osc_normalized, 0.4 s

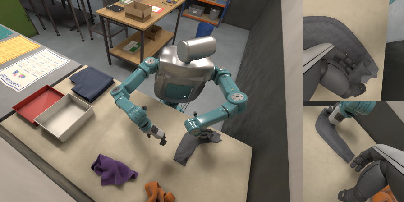R 601 -158 931, 0 0 -100, 32 95 0, 60, tips 15 9 125, 21 84 126, 4 84 125. L 497 182 869, -20 95 -25, -5 24 97, 35, tips 15 -22 124, 21 -72 126, 4 -73 125. Base. Camera 928 -207 1684, -62 0 -79, -9 99 7

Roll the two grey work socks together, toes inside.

[0.000, 0.000, 0.000, 0.000, 0.000, 0.000, -0.25, 0.000, 0.000, 0.000, 0.000, 0.000, 0.000, 0.000, 0.000, 0.000, 0.015, -0.060, 0.048, -0.297, -0.067, -0.006, 0.05, -0.001, 0.024, 0.000, 0.000, -0.030, 0.000, 0.000, -0.024, 0.000, 0.000, 0.000, 0.000]
